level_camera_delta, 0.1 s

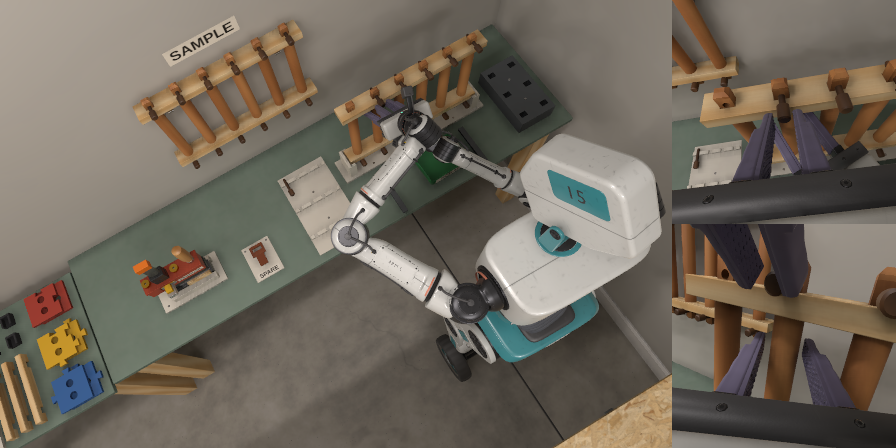R -50 1339 820, -79 0 61, 61 0 79, 48. L -12 1257 762, -36 65 67, 88 0 47, 24. Base. Camera 1631, -11 94 32, 99 12 0

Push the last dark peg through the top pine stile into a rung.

R526500481500500500500 L505497462500500500508 B500500500
